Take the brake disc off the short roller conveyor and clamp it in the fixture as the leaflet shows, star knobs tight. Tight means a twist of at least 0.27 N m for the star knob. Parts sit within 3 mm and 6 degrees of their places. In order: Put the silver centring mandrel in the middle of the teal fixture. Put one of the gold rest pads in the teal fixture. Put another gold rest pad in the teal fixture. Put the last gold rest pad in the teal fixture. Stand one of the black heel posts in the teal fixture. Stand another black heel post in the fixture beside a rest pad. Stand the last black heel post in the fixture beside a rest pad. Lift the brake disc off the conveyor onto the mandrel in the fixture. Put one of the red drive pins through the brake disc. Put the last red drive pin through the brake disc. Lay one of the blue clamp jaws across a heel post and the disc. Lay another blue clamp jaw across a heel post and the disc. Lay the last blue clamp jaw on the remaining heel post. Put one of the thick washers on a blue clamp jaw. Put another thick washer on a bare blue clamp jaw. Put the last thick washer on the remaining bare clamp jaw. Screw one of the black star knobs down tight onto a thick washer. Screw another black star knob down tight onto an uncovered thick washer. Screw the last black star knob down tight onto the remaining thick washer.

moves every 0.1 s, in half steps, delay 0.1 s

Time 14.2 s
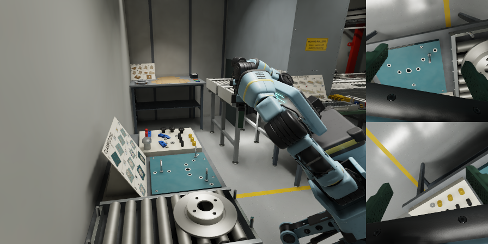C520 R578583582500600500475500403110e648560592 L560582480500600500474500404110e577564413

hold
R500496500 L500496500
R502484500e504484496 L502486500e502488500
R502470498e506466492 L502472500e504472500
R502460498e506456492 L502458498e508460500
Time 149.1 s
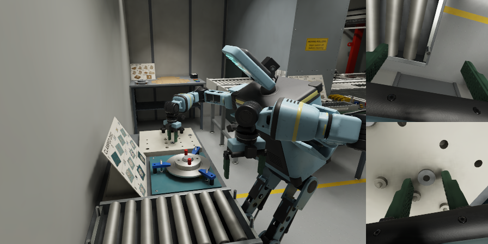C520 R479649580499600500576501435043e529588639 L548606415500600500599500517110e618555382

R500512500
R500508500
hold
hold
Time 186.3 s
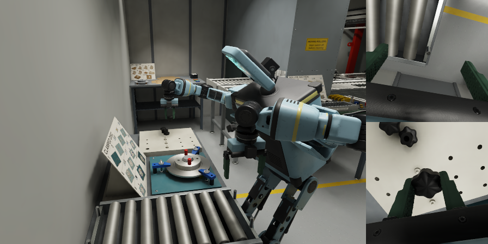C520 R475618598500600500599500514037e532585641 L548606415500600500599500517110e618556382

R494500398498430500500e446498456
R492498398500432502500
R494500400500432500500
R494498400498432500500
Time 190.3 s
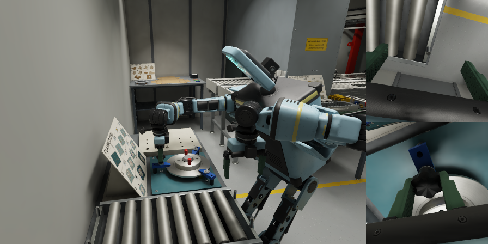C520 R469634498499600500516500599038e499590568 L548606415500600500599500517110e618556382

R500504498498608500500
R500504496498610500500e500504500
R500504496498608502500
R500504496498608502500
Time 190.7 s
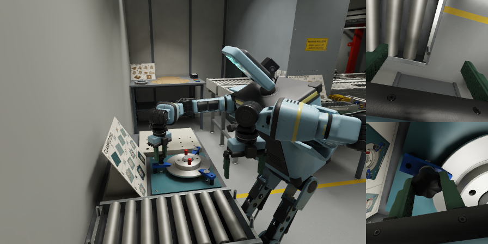C520 R469634498499600501577500563038e499591567 L548606415500600500599500517110e618556382

R500504496498610502500
R500504496498608502500e500504500
R500504496498608502500
R500504496498608502500
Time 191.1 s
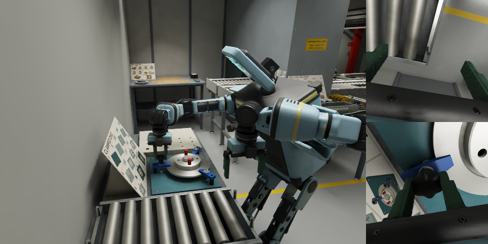C520 R469634498500600501599500486037e499592567 L548606415500600500599500517110e618556382

R500504496498608502500
R498502496498610502500e500504498
R498502496498610502500
R498502496498608502500
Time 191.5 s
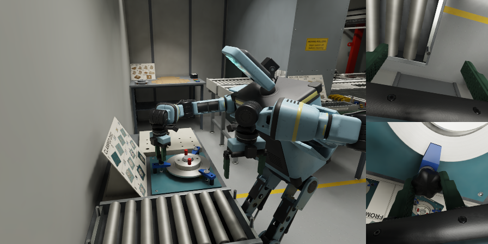C520 R469634498500600500548500412037e499594567 L548606415500600500599500517110e618556382

R498502496500608502500
R498502496500608502500e502506498
R498502496500610502500
R498502498500610502500
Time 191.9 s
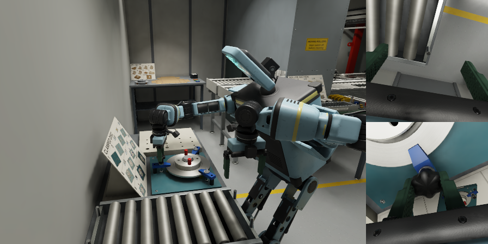C520 R469634498500600500478500402037e500595567 L548606415500600500599500517110e618556382

R498502498500608502500e500506498
R498502498500610502500
R498502498500608502500
R498502498500608502500
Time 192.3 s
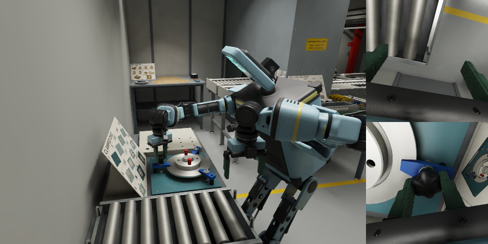C520 R469635498500600500413500450037e500597566 L548606415500600500599500517110e618556382

R498502498500602502500e502506498
R498502498500564502500
R500502498500522502500
hold
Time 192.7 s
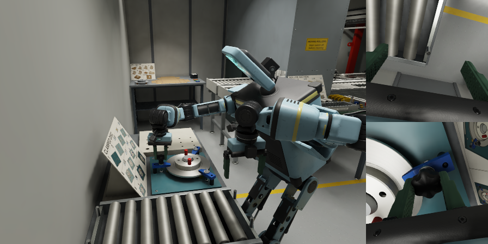C520 R469635498499600500400499506037e500598566 L548606415500600500599500517110e618556382

hold
R500502498500500502514
hold
hold
hold
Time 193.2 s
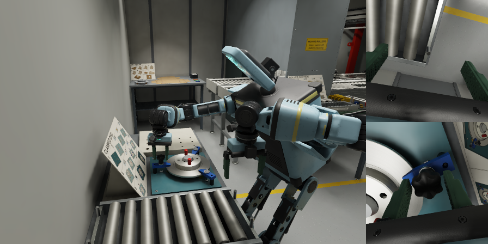C520 R469635497499600500400499506052e500599566 L548606415500600500599500517110e618556382

R498500500500494500500
R498500500500456500500
R500500500500416500500
R500500500502398500500
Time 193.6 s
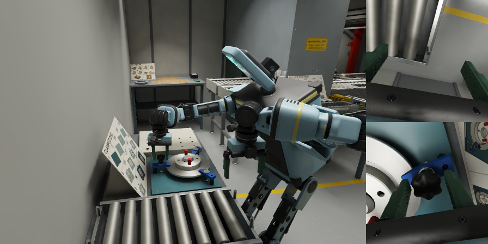C520 R469635497499600500400499492051e500598566 L548606415500600500599500517110e618556382

R500500500502394500500e498486504
R500500500500396500500
R500498502500396500500
R500500500500396500500
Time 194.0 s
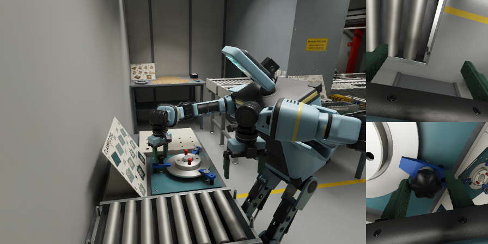C520 R469635497499600500436499423052e500596566 L548606415500600500599500517110e618556382

R500500500502396500500
R500500500502394500500e498484500
R500500500500394500500
R500500500500396500500
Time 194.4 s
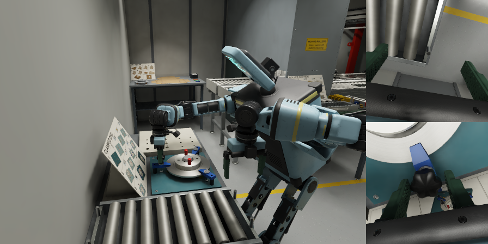C520 R469635497499600500511500401052e500594567 L548606415500600500599500517110e618556382

R502502500502396500500
R500500500502396500500
R500500500500396500500e498490502
R500500500500396500500
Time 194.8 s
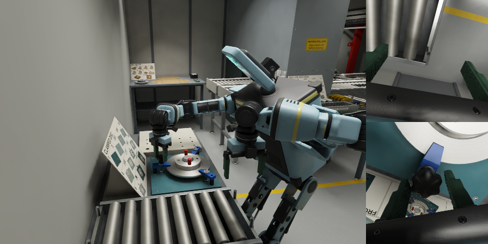C520 R469635497499600500579501439052e499593567 L548606415500600500599500517110e618556382

R500498500500396500500
R500500500502396500500
R500500500502396500500e500490500
R500500500500394500500
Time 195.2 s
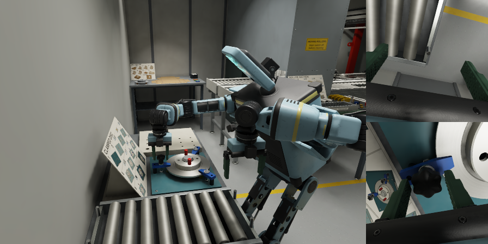C520 R469635497499600500599501514052e499592567 L548606415500600500599500517110e618556382

R500500500500396500500
R500502500500396500500
R500500500500396500500
R500500500500396500500e498490502
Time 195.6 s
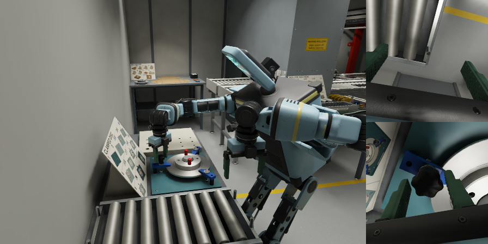C520 R469635497499600500558500582052e499591567 L548606415500600500599500517110e618556382

R500500500500396500500
R498498500500396500500
R500500502500402502500
R500500500500438502500
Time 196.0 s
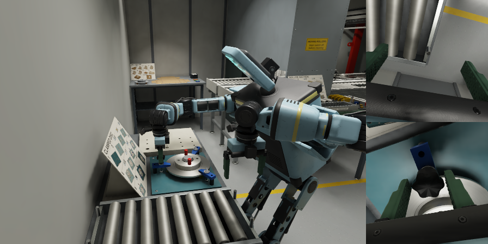C520 R469635497500600500482500598052e499590568 L548606415500600500599500517110e618556382

hold
hold
R500502500500500500500
hold
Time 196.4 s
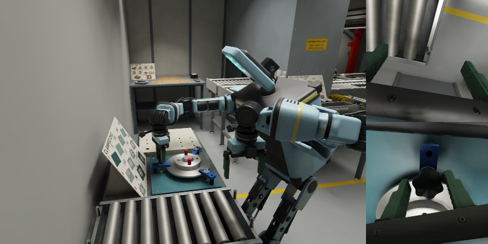C520 R469635497499600500456499590051e499590568 L548606415500600500599500517110e618556382

R500500500500500500473
hold
hold
hold
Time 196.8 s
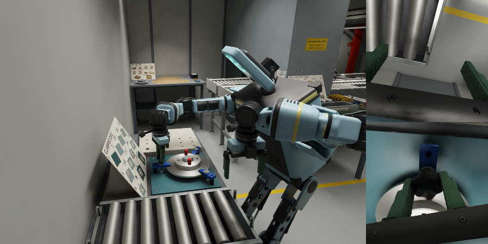C520 R469635498499600500456499590038e499590568 L548606415500600500599500517110e618556382

R502500498500508498500
R502500498500544498500e502496502
R502500498500584500500
R502500498498602500500
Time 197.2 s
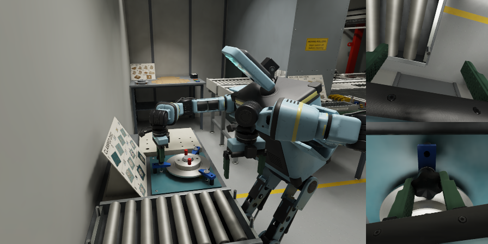C520 R469635498499600500469499595038e499590568 L548606415500600500599500517110e618556382

R502500498498606500500
R502500498498606500500e500504500
R502500496498608500500
R502500496498606500500
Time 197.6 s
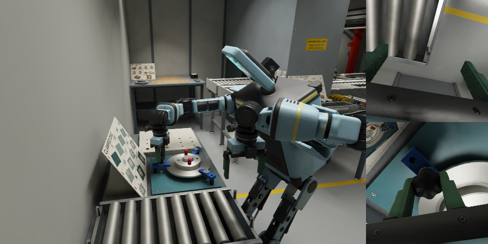C520 R469635498499600501546500589038e499591568 L548606415500600500599500517110e618556382

R500500496498606500500e500502500
R500500496498606500500
R500500496498606502500
R500500496498604502500
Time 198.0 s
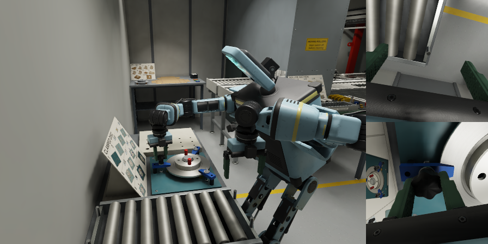C520 R469635498500600501596500528038e499591567 L548606415500600500599500517110e618556382

R500500496498606502500e500502500
R500500496498606502500
R498500496498604502500
R498500496498604502500
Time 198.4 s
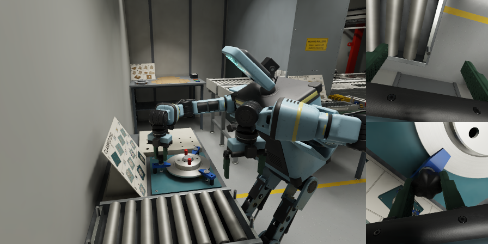C520 R469635498500600501587500450038e499593567 L548606415500600500599500517110e618556382

R498500496498608504500
R498500496500608504500e500500498
R498500496500604502500
R498500496500606502500
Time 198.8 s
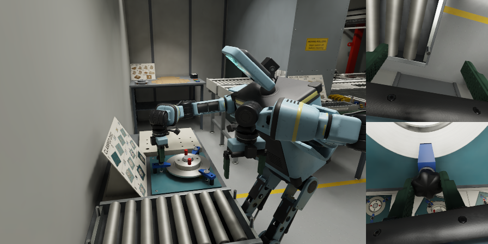C520 R469635498500600500524500403038e500594567 L548606415500600500599500517110e618556382

R498500496500606502500
R498500498500606502500
R498500498500608502500e500504498
R498500498500606502500
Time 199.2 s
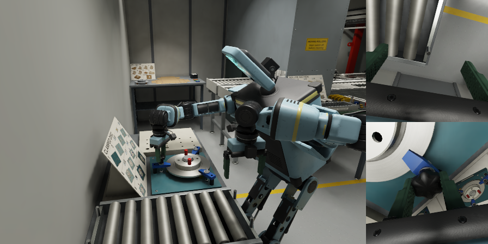C520 R469635498500600500447500415037e500597566 L548606415500600500599500517110e618556382

R498500498500606502500
R498500498500604502500
R498500498500598502500e502504498
R498500498500560502500
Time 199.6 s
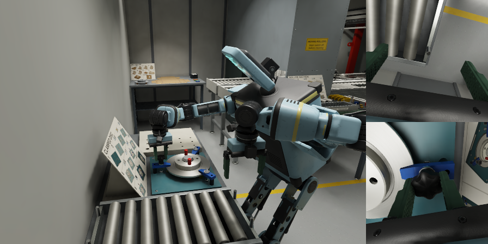C520 R469635498500600500402500480037e500599566 L548606415500600500599500517110e618556382

R500500498500520502500
hold
hold
R500500498500500502514
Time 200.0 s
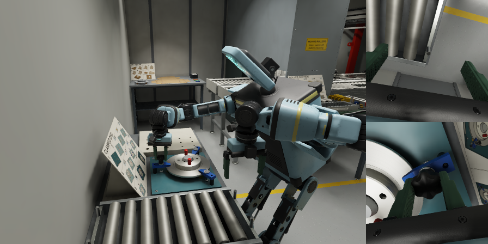C520 R469635498500600500400500507038e500599566 L548606415500600500599500517110e618556382

hold
hold
hold
R498500502500492500500
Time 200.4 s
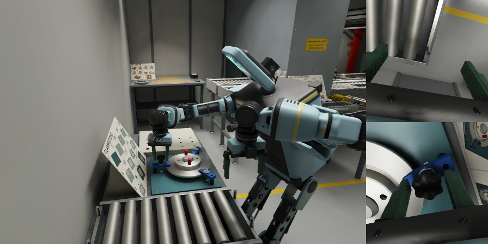C520 R469635497499600500400499507052e500599566 L548606415500600500599500517110e618556382

R498500502500456500500
R500500500502416500500
R500500500502398500500
R500500500500396500500
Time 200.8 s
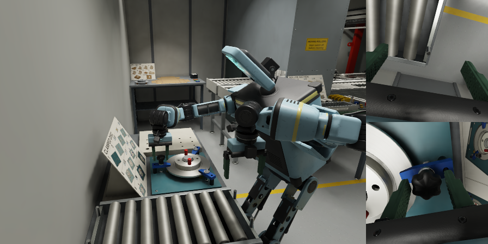C520 R469635497499600500404499474052e500598566 L548606415500600500599500517110e618556382

R500498500500396500500e498486506
R500498500500394500500
R500500500500394500500
R500502502502396500500
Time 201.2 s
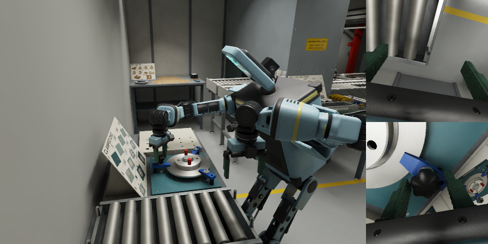C520 R469635497499600500452499412052e500596567 L548606415500600500599500517110e618555382

R500500500502394500500e498488502
R500500500500394500500
R500500500500396500500
R500500500502396500500
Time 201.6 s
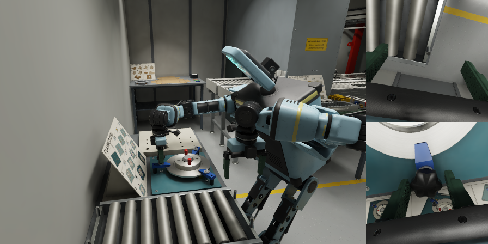C520 R469635497499600500530500405052e499594567 L548606415500600500599500517110e618556382

R500500500502394500500e500490500
R500500500500394500500
R500500500500396500500
R500500500500396500500
